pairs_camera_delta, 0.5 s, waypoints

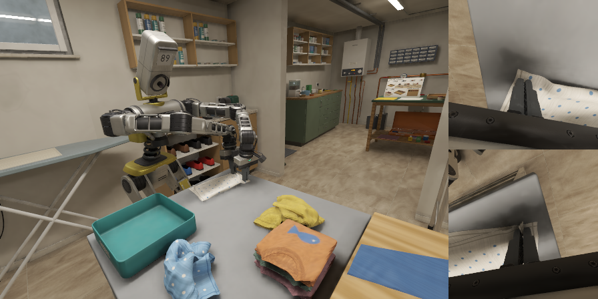R 49 112 1061, 15 98 15, 82 -20 53, 4. L 99 136 979, 0 91 42, -81 25 -53, 1. Base. Camera 460, -7 -95 -31

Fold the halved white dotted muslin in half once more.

R: position x=-5 y=+4 z=-3 rotation rx=+0.0 ry=+0.0 rz=+0.1 grip=+3 | L: position x=-4 y=+3 z=-2 rotation rx=-0.1 ry=-0.1 rz=+0.3 grip=+4 | base forward=+0 left=+0 turn_left=+0.0
